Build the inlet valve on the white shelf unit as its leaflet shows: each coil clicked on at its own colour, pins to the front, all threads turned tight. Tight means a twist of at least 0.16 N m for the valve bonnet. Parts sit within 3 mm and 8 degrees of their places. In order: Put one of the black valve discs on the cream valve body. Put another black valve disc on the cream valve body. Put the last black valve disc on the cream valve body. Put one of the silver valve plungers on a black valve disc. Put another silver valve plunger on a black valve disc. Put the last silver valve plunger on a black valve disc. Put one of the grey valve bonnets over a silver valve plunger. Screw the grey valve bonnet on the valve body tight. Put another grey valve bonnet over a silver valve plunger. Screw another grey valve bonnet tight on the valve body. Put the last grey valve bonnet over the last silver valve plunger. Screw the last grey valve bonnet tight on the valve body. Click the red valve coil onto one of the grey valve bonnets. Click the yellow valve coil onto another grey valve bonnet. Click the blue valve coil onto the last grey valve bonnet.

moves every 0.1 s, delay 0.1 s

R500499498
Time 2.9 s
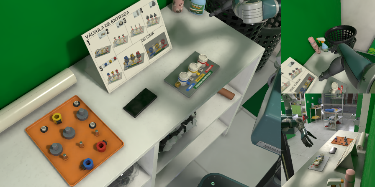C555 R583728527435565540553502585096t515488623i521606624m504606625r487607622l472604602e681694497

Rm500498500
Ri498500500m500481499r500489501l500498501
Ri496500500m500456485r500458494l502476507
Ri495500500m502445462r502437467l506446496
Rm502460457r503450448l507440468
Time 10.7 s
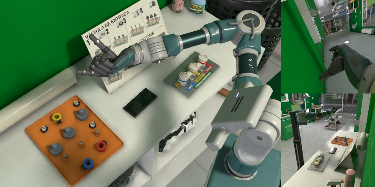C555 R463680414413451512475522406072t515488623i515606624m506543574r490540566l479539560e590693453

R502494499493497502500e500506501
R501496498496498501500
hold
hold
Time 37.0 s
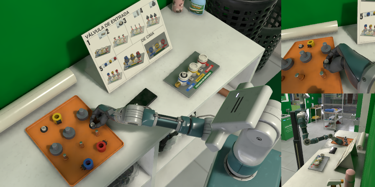C555 R453805428436572472460500592006t516531624i516561626m507544571r490540563l479539557e576784408

R506481502500501500500e503495509
R512476506500503500500e507495511
R525479513500506500500
R537486520500509500500
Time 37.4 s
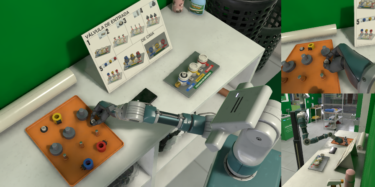C555 R456797431435572474463500593006t515531625i516560626m507544569r490541561l479540555e579783411

R545491524500512500500
R548492526500512500500
R548493527500513500500e537494498
R548494528500513500500
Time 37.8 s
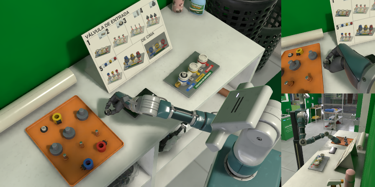C555 R475793442432571485479500598006t515531625i516560626m507544569r490541561l479540555e594781410

R548494527500513500500
R548494527500513500500
R548493527500513499500
R548494527500513499500e530490494
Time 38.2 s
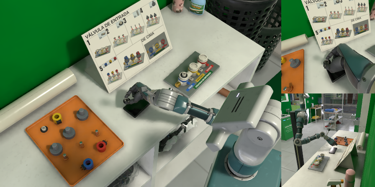C555 R494791454430571498497500600006t515531625i516560626m507544569r490541561l479540555e608779407

R547493527500512500500
R547493527500512500500
R548493527500513500500
R548494527500513500500e521493489
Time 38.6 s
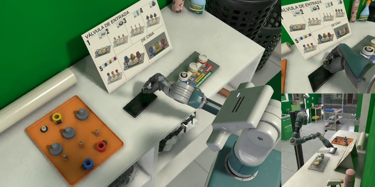C555 R514788467431572510515501599006t515531625i516560626m507544569r490541561l479540555e619775404

R547494527501513500500e520492491
R547493528501513500500e517492492
R547493528500513500500e514493492
R546493528500513500500e512494493
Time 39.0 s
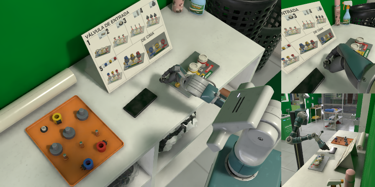C555 R534785479434571523533501594006t515531625i516560626m507544569r490541561l479540555e626772400

R545494527500513499500e510495495
R544495525500513499500e508495496
R540494523500511500500e506496498
R536495521501510500500e505496499
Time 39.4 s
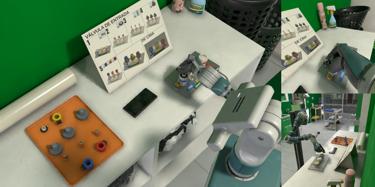C555 R553783491439572534549501587006t515531625i516560626m507544569r490541561l479540555e630770398

R529498518501509500500
R524503515500507499500
R516509509500505500500
R508514505
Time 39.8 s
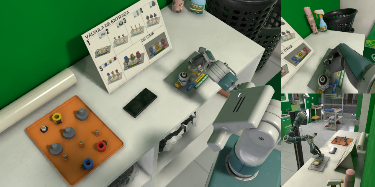C555 R565783499443572540558500581006t515531625i516560626m507544569r490541561l479540555e631770397

R503513501
R500509500
hold
R499502499
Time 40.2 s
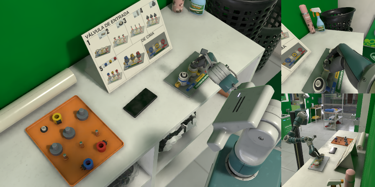C555 R567788500443571541559500580006t515531625i516560626m507544569r490541561l479540555e630771395

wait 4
R499499499
hold
hold
R499499499
hold
hold
hold
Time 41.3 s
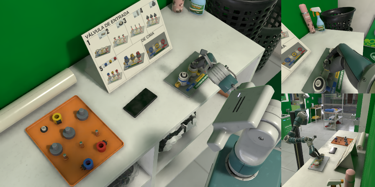C555 R566788500443571541559500580006t515531625i516560626m507544569r490541561l479540555e630771395

hold
R500500499501500500500
R500501499504501501500
R500502499506501502500
R500503499506500503500e499505490
R501503499505500502500
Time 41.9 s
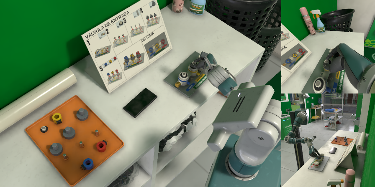C555 R566789500442567546560497580006t515531625i516560626m507544569r490541561l479540555e628773392

R501503499503500501500
R499503499
R499503499
R499503499
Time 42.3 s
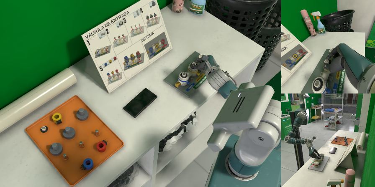C555 R567790500441565548560495580006t515531625i516560626m507544569r490541561l479540555e628774390

R500503499
R500502499
hold
R499501499
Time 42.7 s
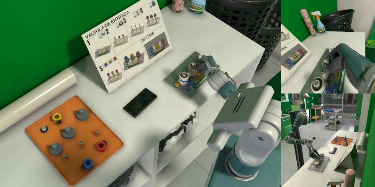C555 R567791500441565548560495580005t516532625i516560626m507544569r490541561l479540555e628775390

hold
R499500499
hold
R499499499
hold
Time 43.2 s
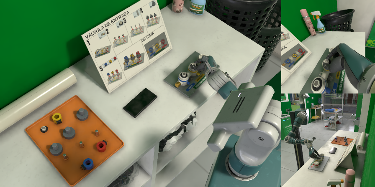C555 R567791500441566548560495580005t516532624i516560626m507544569r490541561l479540555e628775390

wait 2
Rt499504499r500500499
Rt499502499i500498499
Rt500499500i500501500r500500501
Ri500501500r500500501
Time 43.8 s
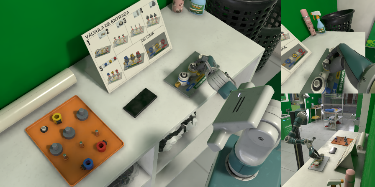C555 R567791500441565548560495580006t516532624i516561626m507544569r490541561l479540555e628775390

Rt500498500i500501500
Rt500497500i500502500
Rt500495500i499504500
Rt500491500i500507499m500500502r500500502l500500502
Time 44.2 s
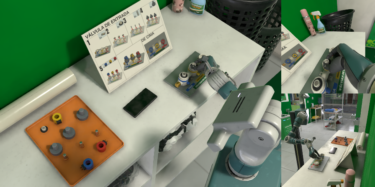C555 R567791500441565548560495580008t516531624i515564626m507544569r490541562l479540555e628775390

Rt499490500i499505499m500499503l500499503
Rt499490501i500503500m500499504r500500502
Rt499498500m500500502r500500502l501499502
R500496499t500503500m500500502r500500502
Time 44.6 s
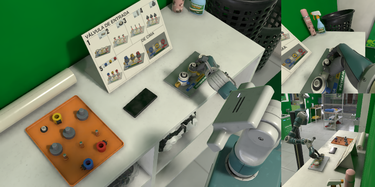C555 R567791500441566548560495580021t515520624i515569626m507543572r490541564l479539558e628775390

R500491499i500501500l500500501
R498481498t500502500r500500501l500500501
R497472498m499501501
R486470493500497499500
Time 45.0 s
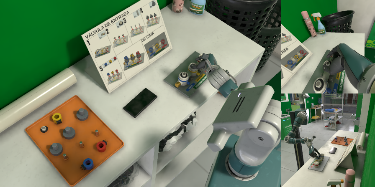C555 R566784500441565548560495580018t515524624i515570626m506543574r490540566l479539559e629773392

R472475487498493498500e503490520
R458485482497490497500e499492522
R451496479497489496500e493496522
R447503477498489496500e488500521
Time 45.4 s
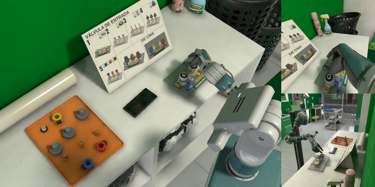C555 R551778493439569539550496587018t515524624i515570626m506544574r490540566l479539560e628771400

R447504476498489496500
R447504476497488496500
R448505477497488495500
R448505477498488495500e478499525
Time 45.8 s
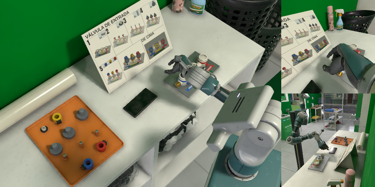C555 R529780483438574526535496594018t515524624i515570626m506544574r490540566l479539560e620772408

R447504477498488496500e475499525
R447504476498488496500e472499524
R448505476498488495500
R448504477499488495500
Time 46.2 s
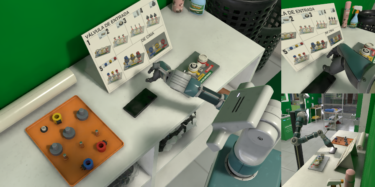C555 R508783473440579514519497598018t515524624i515570626m506544574r490540566l479539560e608772418

R448504477499488496500
R448504476499488496500
R448504476499488495500
R448504476499488495500
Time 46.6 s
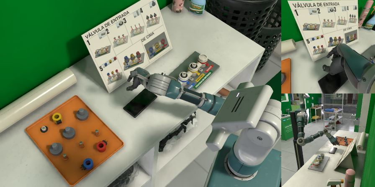C555 R486785464444583503502497600018t515524624i515570626m506544574r490540566l479539560e590774423

R448504476500488496500e456500506
R448504476500488496500e456499503
R448504476500488496500e454497500
R448504476500489496500e453496497
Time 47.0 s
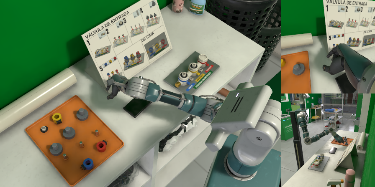C555 R464787454450587494485498599018t515524624i515570626m506544574r490540566l479539560e571774424

R448504475501489496500
R448504476501488496500
R448504476501488496500
R449503477501489496500
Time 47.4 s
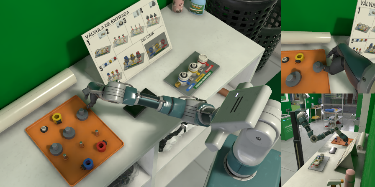C555 R442790444458590487468499595018t515524624i515570626m506544574r490540566l479539560e551771421

R450503477501489496500
R454503478502490496500
R458503480502491497500
R464503483501492497500
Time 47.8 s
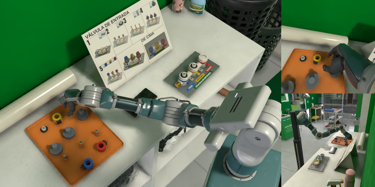C555 R423791435466592483454500589018t515524624i515570626m506544574r490540566l479539560e533764415

R469503485501493498500
R475502487501495499500
R480501489501496499500
R486500492501497499500
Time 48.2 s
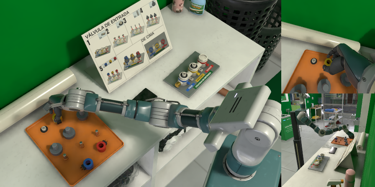C555 R412793429470594481447500585018t515524624i515570626m506544574r490540566l479539560e523758410

R490500495501498499500
R495500496
hold
hold
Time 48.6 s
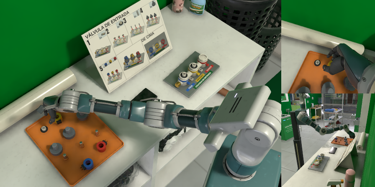C555 R409793428472594481445500584018t515524624i515570626m506544574r490540566l479539560e520756409

hold
hold
hold
R502500499
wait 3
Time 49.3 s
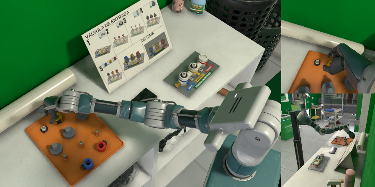C555 R409793428472594481445500584018t515524624i515570626m506544574r490540566l479539560e520756409

R498502497
R495506494
R491512491
R489515490
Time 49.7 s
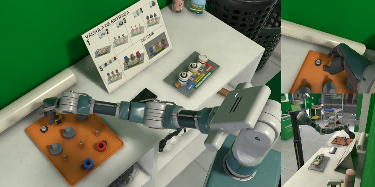C555 R407796427472594481445500584018t515524624i515570626m506544574r490540566l479539560e518756407

R490515491
R492513491
R494512493500500501500
R496511495
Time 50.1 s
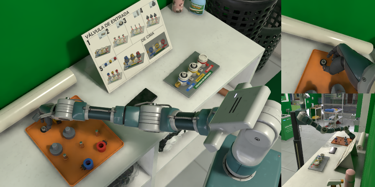C555 R403802424472594481445500584018t515524624i515570626m506544574r490540566l479539560e514754402

R498507497
R499504497
hold
hold
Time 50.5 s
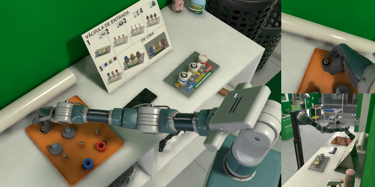C555 R402805423471594481445500584018t515524624i515570626m506544574r490540566l479539560e513753401

R501499499
R501500499
hold
hold
hold
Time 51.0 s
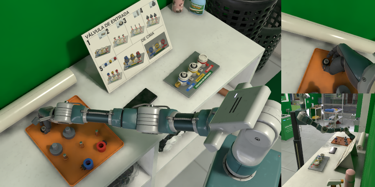C555 R402805423471594481445500584018t515524624i515570626m506544574r490540566l479539560e513753401

hold
Rt500502500i500496499
Rt500504500i500494499
Ri500495500
Rt500504500i500496500
Rt500503500i500496500
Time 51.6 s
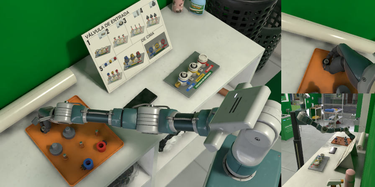C555 R402805423471594481445500584011t516528624i516565625m506544574r490540566l479539560e513753401

Rt499503500i500495500
Rt499503500
Rt499504500i500495500
Rt500501500i500498500
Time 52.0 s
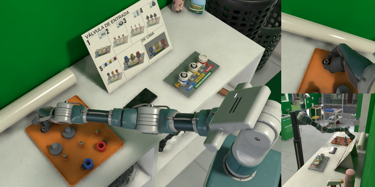C555 R402805423471594481445500584007t515531624i516561626m506544574r490540566l479539560e513753401

Rt501503499i501495498m500500498r500500498l500500498
R501498499m500500497r500500497
R501494499t501506499i501494499m500500497l501500497
R502487499t500507499i500495499m500500497r500500497l501501498
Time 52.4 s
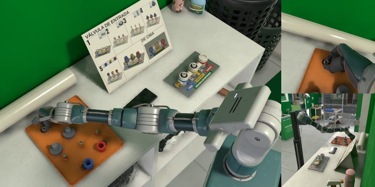C555 R402804423471594481445500584006t515530624i516559625m506544572r490540563l479539557e513753401

R505478499m500500497r500501498l500501498
R509470502500501500500t500505499e507500513
R522468508500503500500e517507521
R535472516500505500500
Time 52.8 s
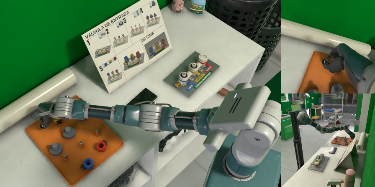C555 R405793425471594482447500585006t515531625i516559626m506544569r490541561l478540555e517755406

R547483521500507499500
R551491523500508499500
R553497524500509500500
R554498525500509500500
